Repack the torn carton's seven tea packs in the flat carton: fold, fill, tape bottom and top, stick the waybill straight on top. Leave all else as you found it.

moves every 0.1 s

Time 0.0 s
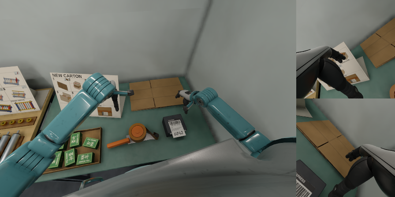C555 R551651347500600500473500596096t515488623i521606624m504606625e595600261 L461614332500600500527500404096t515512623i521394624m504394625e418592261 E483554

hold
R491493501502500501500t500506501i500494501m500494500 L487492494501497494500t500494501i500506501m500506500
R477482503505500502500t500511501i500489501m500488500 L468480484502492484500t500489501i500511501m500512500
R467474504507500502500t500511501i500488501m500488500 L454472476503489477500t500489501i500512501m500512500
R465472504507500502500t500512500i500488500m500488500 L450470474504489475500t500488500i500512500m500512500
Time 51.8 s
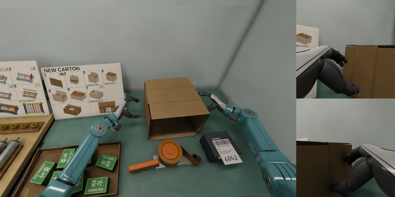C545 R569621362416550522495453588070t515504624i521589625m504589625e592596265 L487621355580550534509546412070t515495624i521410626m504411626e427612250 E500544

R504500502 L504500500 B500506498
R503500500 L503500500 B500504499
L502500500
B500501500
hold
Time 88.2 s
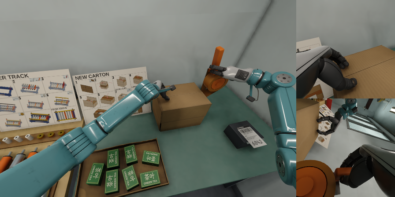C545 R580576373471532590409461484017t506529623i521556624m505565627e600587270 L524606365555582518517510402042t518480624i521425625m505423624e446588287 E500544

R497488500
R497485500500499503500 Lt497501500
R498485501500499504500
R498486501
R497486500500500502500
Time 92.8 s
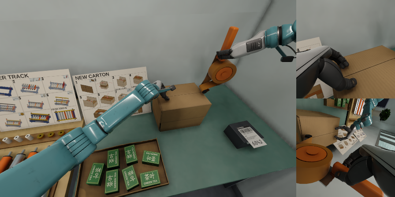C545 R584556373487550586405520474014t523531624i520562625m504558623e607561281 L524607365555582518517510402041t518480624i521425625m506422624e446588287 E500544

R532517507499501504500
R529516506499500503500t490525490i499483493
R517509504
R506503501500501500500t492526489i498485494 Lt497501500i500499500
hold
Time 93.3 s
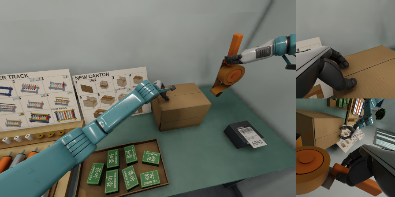C545 R595562375484550585405514474016t518529625i522560625m504560623e607559281 L524607365555582518517510402041t518480624i521426625m506422624e446588287 E500544

hold
R491503500502500498500
R482507498504500498500 Lt497500500i500501500
R479508496505501498500
R480506495505501498500
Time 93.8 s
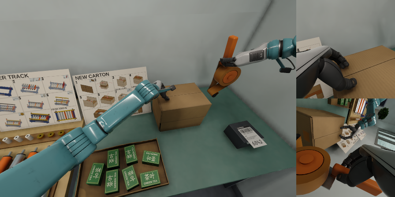C545 R590564374487546588404517476016t516529624i521560625m504560624e608566278 L524607365555582518517510402041t518480624i521425625m506422624e446588287 E500544

R482504496504500499500
R483503498
R485503498500499503500 Lt497501500i500499500
R488502499499500505500
R493501499499500508500
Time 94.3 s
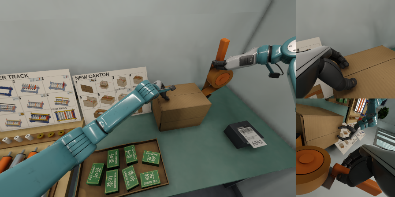C545 R582566373486543589404516477016t516529624i521560625m504560624e607571276 L524607365555582518517510402041t518480624i521425625m506422624e446588287 E500544

R496500500498500511500
R499501500497500514500
R500500501497500515500 Lt497500500i500501500
R500500501498500515500
R500500501498500516500
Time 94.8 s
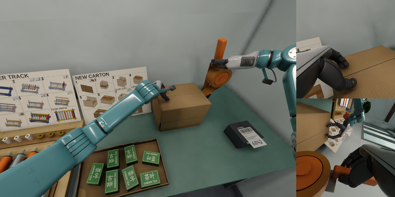C545 R580566373475542587403490477017t510529624i521559625m504563625e605575276 L524607365555582518517510402041t518480624i521425625m506422624e446588287 E500544

R499500500497499516500t502526490i499488495m500488495
R500500500497499514500
R500500501498500509500t507526491 Lt497501500i500499500
hold
Rt510526491i499491496m500486494
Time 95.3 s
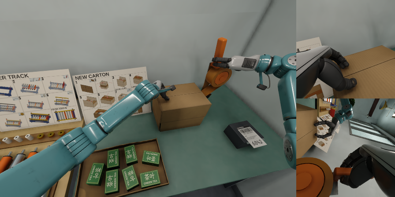C545 R580566373466539586407470477016t506529623i521557624m504564625e603577276 L524607365555582518517510402041t518480624i521425625m506422624e446588287 E500544

R499500500
Rt512526491 Lt497500500i500501500
R500500500500500501500
R500500501500500503500t513527491
R499500501499500505500
R499500501499500505500t514527491
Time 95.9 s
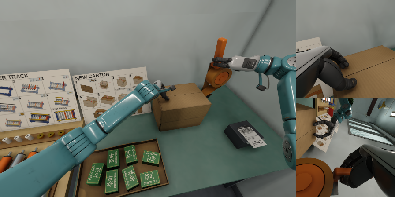C545 R580566373466538586408467478017t506529623i521557624m504565626e602578276 L524607365555582518517510402041t518480624i521426625m506422624e446588287 E500544

R499500500499500505500 Li500499500
Rt516528490m500485493 Lt497501500
hold
Rt518528490
hold
R499499501499499502500 Lt498500500i500501500
R499497501499499503500t519529490i499491497
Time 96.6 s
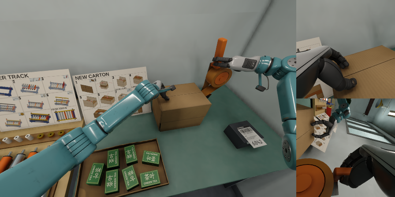C545 R580566373464538586409465478017t507529623i521557624m505565626e602578276 L524607365555582518517510402041t518480624i521425625m506422624e446588287 E500544

R498494501t520529490m500484493
R498493500500500503500
R498493500t521529489
R498494500 Li500499500
R496494500 Lt497501501
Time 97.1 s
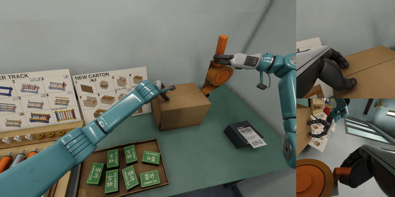C545 R580563372464537586409464478018t508529623i521557625m505565626e602577276 L524607365555582518517510402041t518480624i521426625m506422624e446588287 E500544

R495495500
R495496500499500501500
hold
R498500501
Lt497502500
hold
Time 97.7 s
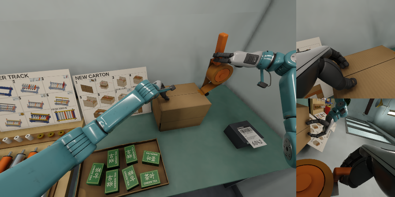C545 R579562372465537586409465478017t508529623i521558625m505565626e602577277 L524607365555582517517510402041t518479624i521425625m506422624e446588288 E500544

R497501500500499501500 Li500499500
R492500499501499496500 Lt497503500
R487499498501499491500
R484499498501500489500
R483499498501500488500
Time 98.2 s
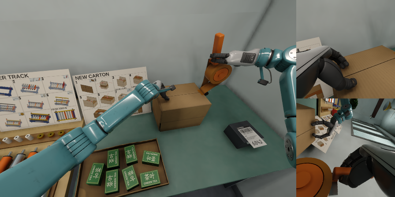C545 R575561372470540587405477477018t509529624i521558625m505565626e603576276 L524607365555582518517510402042t518480624i521424625m506423624e446588287 E500544

R483499498501499487500
R483500498501499487500i499489495
R483501497501499486500
R482503497500500486500
R482503497499500486500
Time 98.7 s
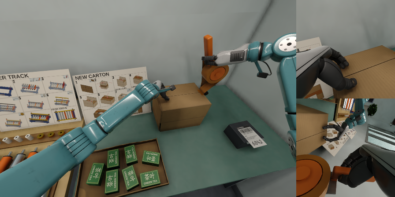C545 R567561370481545587403505476018t512528624i521559625m504563626e604574278 L524607365555582518517510402042t518480624i521424625m506423624e446588287 E500544

R482503498499499486500
R483503498499499487500
R482503497499500490500
R482503497500500492500
R482503497500499494500t515528489i499487495m500487494
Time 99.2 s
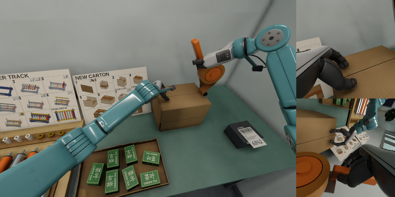C545 R558562369492548587407527476017t515529624i520560625m504563625e602570281 L524607365555582518517510402042t518480624i521424625m506422624e446588288 E500544

R482503498499500496500
R481502498499500498500
R481502498
R483502498500500500500
R490502499
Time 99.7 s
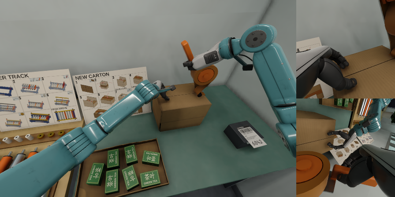C545 R548563367495549587409533476017t516529624i520560625m504563625e599570284 L524607365555582518517510402042t518480624i521424625m506422624e446588288 E500544

hold
R500502501
hold
R499502501
R494501500499498501500
R488501499500497502500
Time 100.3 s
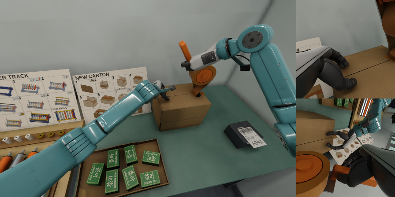C545 R546563367494549587409534475017t516529624i520560625m504563625e598570284 L524607365555582518517510402042t518480624i521424625m506422624e446588288 E500544

R485501499500497502500
R485501498500497502500
R485501498500497502500
R485501498500497502500
R485501498500497502500
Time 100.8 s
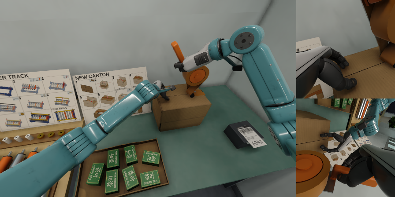C545 R538563365489548587411533470017t516529624i520560625m504563625e595571286 L524607365555582518517510402042t518480624i521424625m506422624e446588288 E500544

R485501499500497502500
R491501500500498501500
R497501501500499501500
R500501501
hold
Rt512527490 L499509500
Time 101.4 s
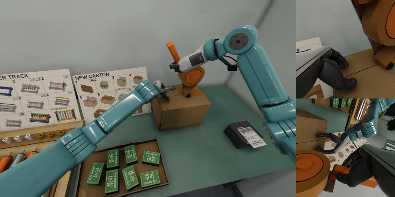C545 R534562364486547587412534468017t516529624i520560625m504562625e593571287 L524607365555582518517510402042t518480624i521424625m506422624e446588288 E500544

L499504498
L500497496
L501492495501500501500t498501500
L504488495504501501500t500493500i500507500m499502500
L507490493508502503500t501484498i500512499m500504499
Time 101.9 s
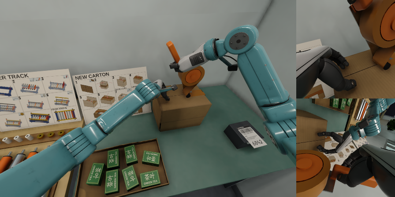C545 R534562364486547587411534468017t516529624i520560625m504562625e593571286 L525603362554582519516512402042t515481624i521425625m504422625e446588287 E500544

L511493492513503506500t500499500i500501500m500502500
L514496490518504508500t500498500i500502500m500507500
L516497489521504508500t499497501i500505501m500511501
L518499489523505508500t500491500i500510500m500511500e502508492
L518500489524505509500t500490500i500511500m500512500e502506493
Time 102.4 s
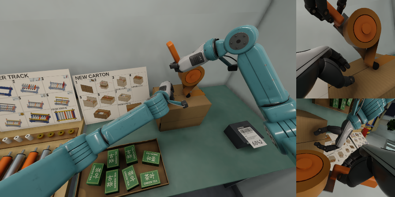C545 R534562364486547587411534468017t516529624i520560625m504562625e593571286 L531601358546579540508541409025t515472624i521434626m504432626e447592284 E500544

L517501489524505509500t501494499i500505499m500503499
Rt511527490i500486495m501487493 L518500488523505509500t501485495i499510497m500505498e503503497
L518500489523505509500t500499500i500502500m500504500e503498502
L517500490523505509500t500497499i500503499m500502500e504494505
L517500489523505509500t501492497i500507498m500504499e505490509
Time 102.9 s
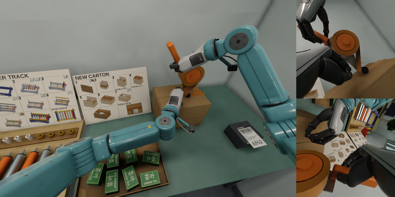C545 R534563364486547587411534468017t516529624i520560625m504562625e593571286 L541600353539560570489578439003t516461623i521444624m504442625e449592283 E500544

L516500490522505509500t500504501i500498500m500499500e507487511
L510501494514503505500t500496499i500502499m500502499e505491507
Lt499506503i500496502m500500502
Lt500501501i500499501m500500501
Lt501493498i500505499m500502499
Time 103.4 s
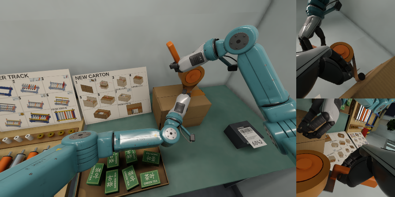C545 R534562364486547587411534468017t516529624i520560625m504562625e593571286 L545599350538547580480588458003t515461624i521444625m504443625e451588286 E500544

Lt500502501i500499501m499500500
Li500498501
L500501501m500499501
hold
hold
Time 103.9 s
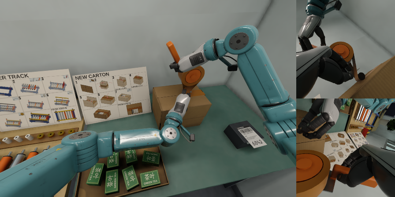C545 R534562364486547587411534468017t516529624i520560625m504562625e593571286 L545600350538547580480588457005t515463625i521443626m504443625e451588286 E500544

L500500501t500501500
Rt510526490
hold
R501501500 L501500500 B500500501
R504501500 L503500499500501501500 B500499503
R507501499499501501500 L506501498500502501500 B500499506
R510501498499502501500 L509501497500502500500 B500499510
R512502497500503501500 L510500496500502499500 B500498513
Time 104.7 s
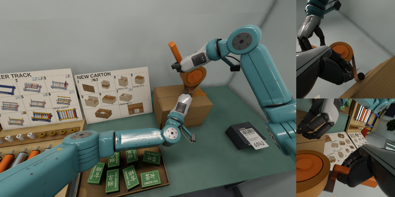C545 R536562364487547587411533469017t516529624i520560625m504562625e595571285 L547600349539547579479588458006t515464625i521443626m504443625e452588286 E500544

R514502496500504501500 L512500495500503500500 B500497516
R517501495500504502500 L515500493500504500500 B500497518
R519501495499504502500 L516500492500505500500 B501497519
R519501494499504501500 L515501492500505500500 B501497520
R519502494499504501500 L516500492500504500500 B500497521
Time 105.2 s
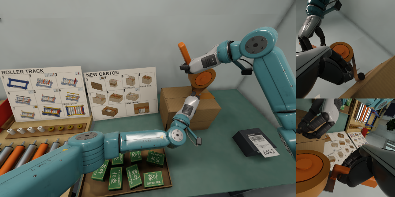C545 R545562361493547588409533475017t516529624i520560625m504563625e601572281 L555600345545547576476588460006t515464625i521443626m504443625e456588285 E500544

R520501493500505501500 L517500492500504500500 B500496522
R519501492500505501500 L517500491500504500500 B500496521
R518501493500504501500 L516500492500504500500e509495500 B500497520
R516501493500504501500 L513500492500504500500 B500497518
R514502494499503501500 L512500493500504500500 B501497516
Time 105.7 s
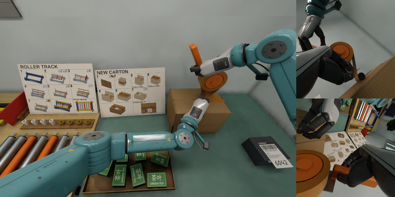C545 R555563356501547588407533483017t516529624i520560625m504563625e607573275 L564600341551547572473588462006t515464625i521443626m504443625e462587284 E500544

R513501495499503501500 L511501494500503500500 B501498514
R511501496 L508500495500503500500 B500499511
R506502497500502501500 L505500496 B500499508
R504501498 L503500498 B500499505
Rt509526491m500486493
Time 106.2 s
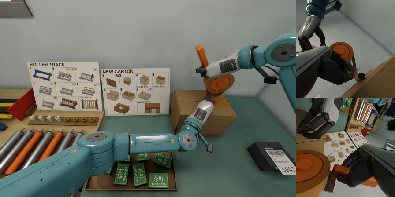C545 R560563354504547588407534487017t516529624i520560625m504563625e610573272 L567600338554547570472588463006t515464625i521443626m504443625e464586283 E500544

hold
hold
hold
R500500500500500500500 L500508500
L500516500
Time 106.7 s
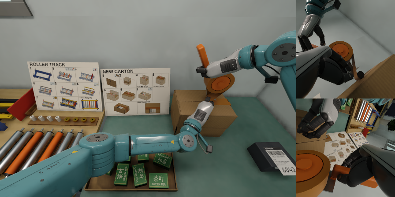C545 R560563354505547588407534487017t515529624i520560625m503562625e610573271 L567602338553547570472588463006t515464625i521443626m504443625e464587283 E500544

L500519499
L500518500
L500511500
R500500501
Lt500507502
Lt501509502
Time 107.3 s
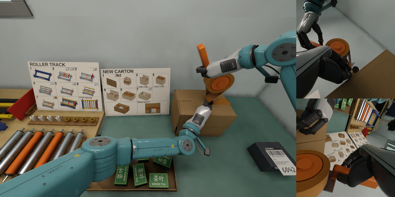C545 R560562354505547588407534487017t515529624i520560625m503562625e610572272 L567607338554547570472588463000t515457623i521443626m504443625e466588281 E500544

R499501501 Lt501510502
R490501501 Lt501512503
R481501501500499501500 Lt501513503
R476501501501499501500 Lt501514503
R476501501 Lt502514503
